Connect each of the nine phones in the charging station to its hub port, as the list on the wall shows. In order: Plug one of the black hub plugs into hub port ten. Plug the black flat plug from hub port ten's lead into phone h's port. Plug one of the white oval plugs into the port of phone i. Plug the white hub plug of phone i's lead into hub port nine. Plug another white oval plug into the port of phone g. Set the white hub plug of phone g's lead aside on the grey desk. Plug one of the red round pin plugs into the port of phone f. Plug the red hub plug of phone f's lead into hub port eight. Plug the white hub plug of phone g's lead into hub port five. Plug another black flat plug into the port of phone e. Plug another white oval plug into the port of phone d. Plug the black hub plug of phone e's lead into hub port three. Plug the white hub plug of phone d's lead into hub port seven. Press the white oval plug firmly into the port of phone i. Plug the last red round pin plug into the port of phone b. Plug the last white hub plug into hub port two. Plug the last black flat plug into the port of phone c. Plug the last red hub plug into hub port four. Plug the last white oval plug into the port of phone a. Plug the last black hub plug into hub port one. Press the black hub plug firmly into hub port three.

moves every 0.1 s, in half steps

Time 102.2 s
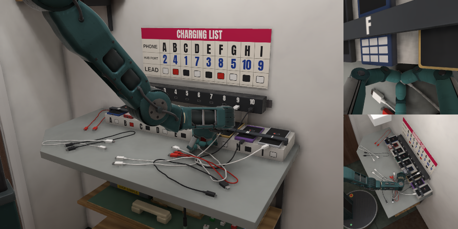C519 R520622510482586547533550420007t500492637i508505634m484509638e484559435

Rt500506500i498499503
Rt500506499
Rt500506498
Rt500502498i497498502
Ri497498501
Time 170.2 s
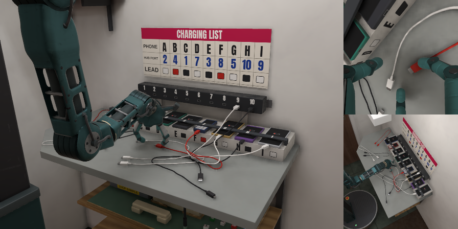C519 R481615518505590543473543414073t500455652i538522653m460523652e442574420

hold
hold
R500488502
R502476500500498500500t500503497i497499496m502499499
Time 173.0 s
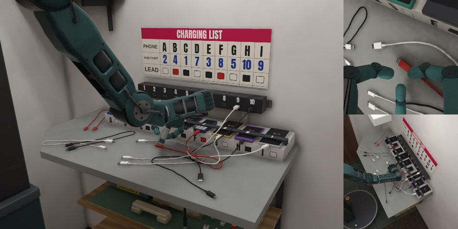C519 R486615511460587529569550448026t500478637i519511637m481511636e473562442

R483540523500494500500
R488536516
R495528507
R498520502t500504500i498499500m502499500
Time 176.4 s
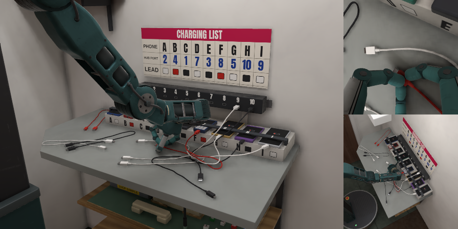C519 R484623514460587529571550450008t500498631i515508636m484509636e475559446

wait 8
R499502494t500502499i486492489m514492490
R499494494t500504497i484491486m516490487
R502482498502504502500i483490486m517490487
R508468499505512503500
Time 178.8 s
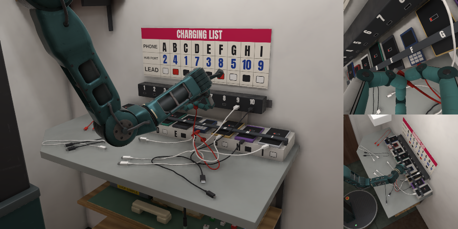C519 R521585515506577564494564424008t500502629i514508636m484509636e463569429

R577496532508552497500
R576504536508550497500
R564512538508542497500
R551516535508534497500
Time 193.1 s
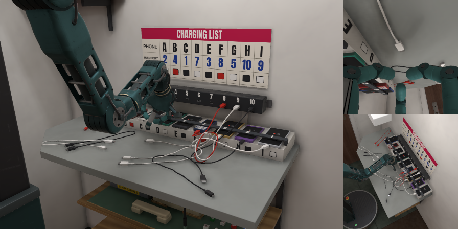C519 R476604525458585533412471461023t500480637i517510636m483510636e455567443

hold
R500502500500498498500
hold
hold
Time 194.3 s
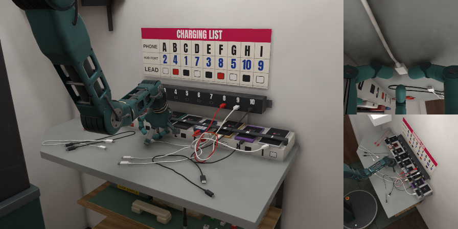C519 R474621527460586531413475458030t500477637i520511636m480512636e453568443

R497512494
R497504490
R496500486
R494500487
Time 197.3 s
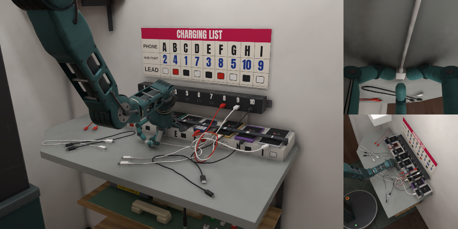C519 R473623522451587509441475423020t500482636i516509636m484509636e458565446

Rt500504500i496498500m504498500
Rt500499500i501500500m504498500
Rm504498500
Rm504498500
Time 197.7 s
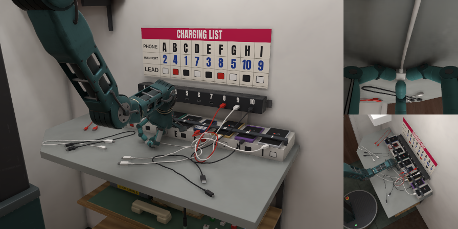C519 R473623522451587509441475423017t500482636i516509636m488507636e458565446

Rm504498500
Rm504498500
Rm504498500
Rm504498500
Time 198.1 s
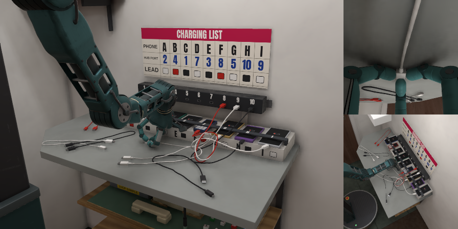C519 R473623522451587510441475423014t500482636i516509636m492504636e458565446

Rm504498500
Rt500502499i498499499m502499498
Rt500506497i493496496m506496495
Rt500509495i489494493m510494491
Rt500509495i489493493m510494492
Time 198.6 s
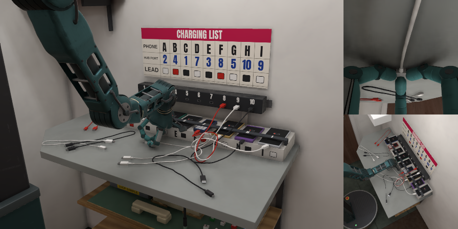C519 R473623522451587510441475423007t500483636i516509635m500500631e458565446

hold
Rm502499499
Ri488493492m500500501
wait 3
R498500500
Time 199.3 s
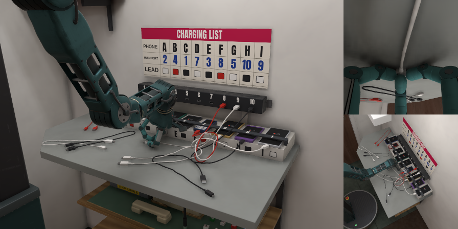C519 R473623522451587510441475423009t500484636i516509636m503498629e458565446

R500492500
R500478500500510502500t500508495i490494493m499501501
R502466498500522502500t500505497i493496496m496503504
R504454497500534502500t500504497i495497497m495503504
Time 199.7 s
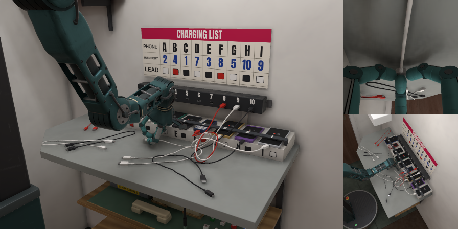C519 R474620522451586512437475427009t500484636i516509636m503498629e457566444

R508444499500546502500
R516440502502552502500i494497496m498501501
R521442505502554502500t500505496i493496495m501500499
R523442509500554502500t500506496i491495495m502499498
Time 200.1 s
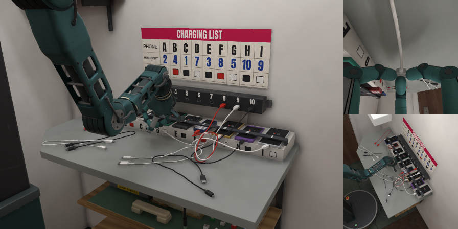C519 R476608523458586530416475452008t500483636i516509636m498501632e454568441

R524442511500554502500t500507495i490495493m503498497
R526444513504554501500t500508495i489494493m504498497
R528448512504554499500t500509494i488493491m504498497
R528452516504554501500
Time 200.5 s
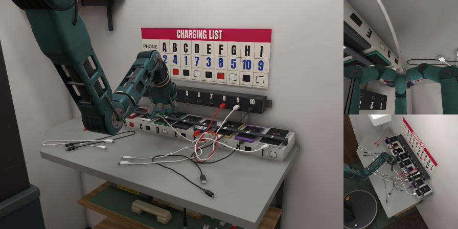C519 R483594526475584548403475494008t500484636i516509636m502499629e454568443

R531456522506554501500m501499499
R536466527506556501500i488493492
R541472533506556501500
R546482538504554501500
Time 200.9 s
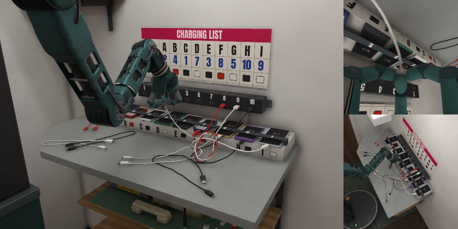C519 R492586532497581558410473533009t500484636i516509636m503498628e454564450

R546490544504554501500
R549496550506554501500t500508495i490494493m498501502
R547502550508554499500i488494492m499500501
R543508547508548499500i489494493m499501502
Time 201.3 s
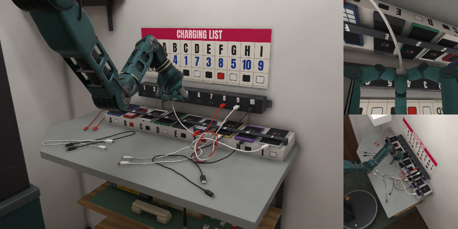C519 R502585540517579558427470561009t500484636i516509636m503498629e457557462

R534510540506540497500i488494492m501500500
R524510531504528497500t500509494i488493491m501499499
R515510524504518497500
R510514515t500508495i489494493m499501500
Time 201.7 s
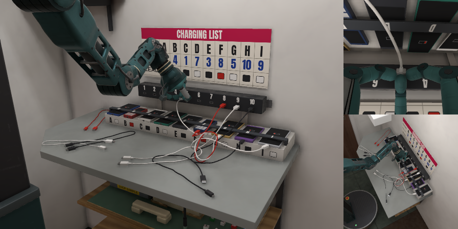C519 R509587549534576555446469578009t500484636i516509636m503498629e458549470

R505518507t500505497i493497496m496503504
R502524500t500504497i494497496m494503504
R500522498
R497514496i494497496
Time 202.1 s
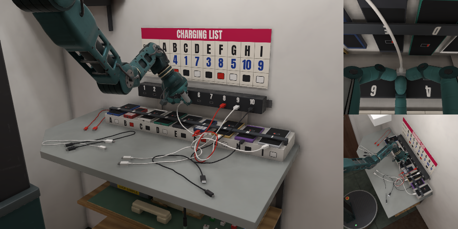C519 R510592550535576555446468578008t500483636i516509636m499501632e459549470

R498506498i494497496
hold
hold
hold
Rt500505497i493497496m501499499
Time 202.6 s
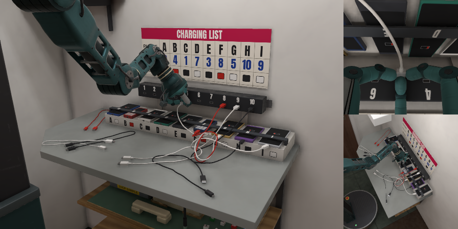C519 R510592550535576555446468578008t500483636i516509636m498501633e458549470

R502498502i492496495m502499499
Ri492496495
R502500502i492496495
Ri492496495
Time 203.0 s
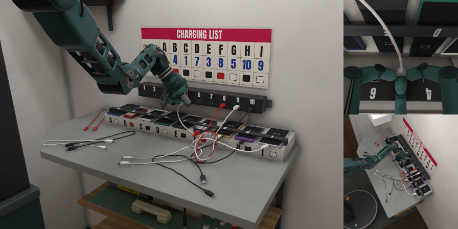C519 R510592550535576555446468578007t500483636i516509636m499500632e459549470

R502500502
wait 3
Rt500507496i491495494m502499499
Rm502499498
R500500502i490495493
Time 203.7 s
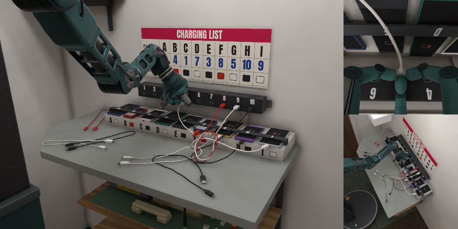C519 R510592550535576555446468578007t500484637i516509636m501500631e459549470

Rt500507495i490495493
Ri490495493
R500500502
hold
hold
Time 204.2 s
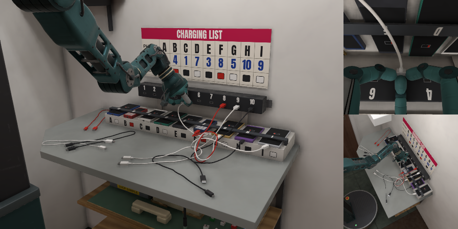C519 R510592551535576555446468578007t500484637i516509636m501499630e459548471

hold
R500500500504502497500
R500500500507502495500
R500500502505502495500
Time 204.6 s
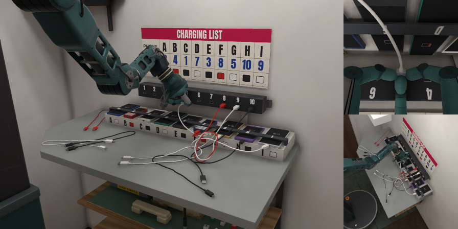C519 R510592551537574557446467578007t500484637i516509636m501499630e458549470

R503500504
R503498504
R502498502
R502502500
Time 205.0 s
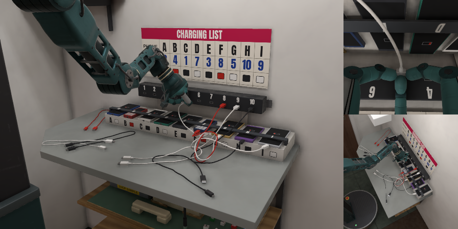C519 R511592552538573557446467578007t500484637i516509636m501499630e458549470

R502506500
R500502500
R500494502
R503496504
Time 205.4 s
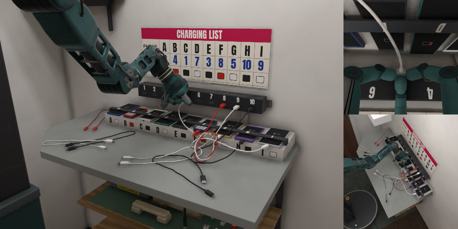C519 R511592552538573557446467578007t500484637i516509636m501499630e458549471

R503500504
R503502504
R503500504502500500500
R503496504509500495500
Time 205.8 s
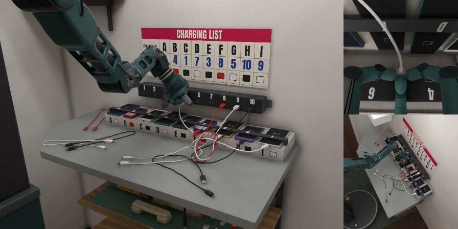C519 R511592552538573557446467578007t500484636i516509636m501499630e459548471

R503490504519500489500t500508495i489495493m501499500
R500488502522500485500t500509494i487494491m503498498
R500488502522500485500t500511492i485493489m504498496
Rt500512491i483492487m505497495
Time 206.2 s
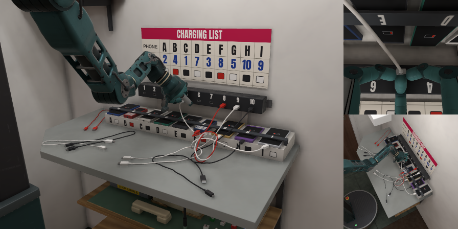C519 R512590552544561566443462573009t500484637i516509636m503498628e456555465

R503496504506500497500t500514490i482491486m505497495
Rt500515489i480490484m505497496
Ri480490484
Ri480490484m501499500
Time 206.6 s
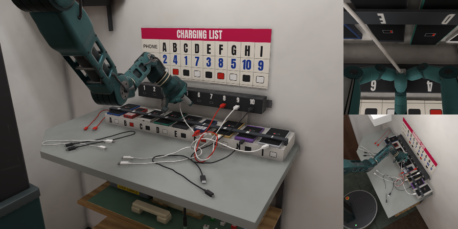C519 R512590552544559567443461572013t500484637i516509636m509495623e455555464

R503500506i480490484
R505500509
R506498511
R508496513
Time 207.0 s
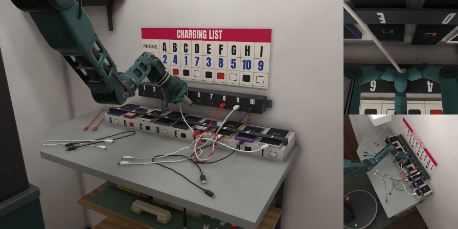C519 R512590553544559567443461572013t500484636i516509636m509495624e456555465

R508498515
R510498517
R511496519
R511498519
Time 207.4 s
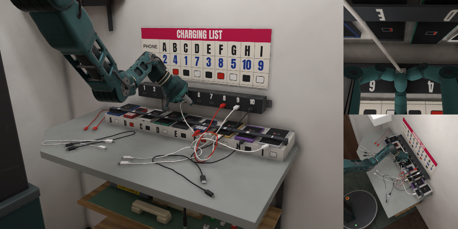C519 R512590554544559567443461572013t500484636i516509636m509495624e456554466

hold
hold
Ri480490484
Ri480490484
Rt500511492i484492489
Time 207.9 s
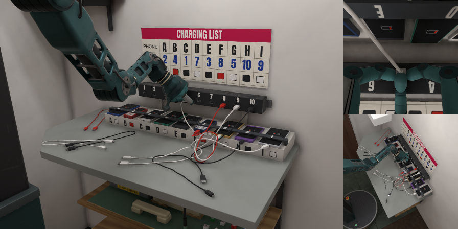C519 R513590555544559567443461572013t500484636i516509636m509495624e456553466

R505498503504500497500t500504498i494497497
R502498500t500499500i500500501
R502500500506500497500t500498500i501501500m499501500
R502500500506500497500t500498500i502501500m498501500
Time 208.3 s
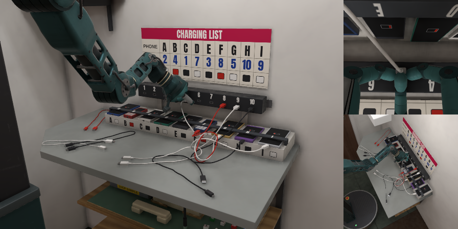C519 R513589555545556569442460571014t500483636i516509636m509495624e456554465

R499502494504500497500t500497500i503502500m497502501
R495500493t500495500i505503500m492505503
R493500491t500498500i505503500m484509508
R492500489t500501500i503501500m481511509
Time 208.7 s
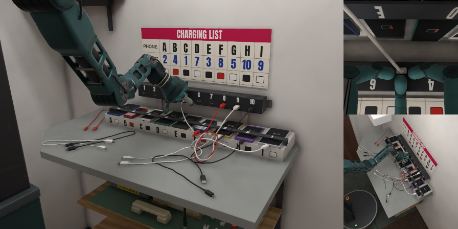C519 R512589553546555570442459570014t500479637i521512636m501499627e455556463

R492502487t500502500i499500500m484510508
R492500489i497498500m489506505
Ri496498500m494503503
R498500498i496498500m497502502
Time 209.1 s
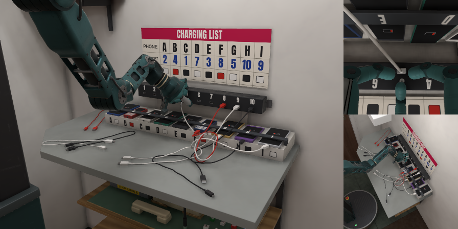C519 R511589551546555570442459570023t500480637i520511636m486508635e454558461

hold
hold
R497492496
R495484493
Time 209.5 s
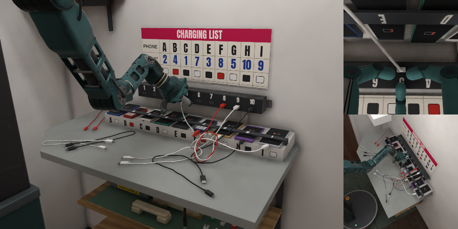C519 R511588551546555570442459570022t500480637i517510636m484509636e454558461

R492472489
R492466485502502500500
R499474480510510501500
R507484475519520504500
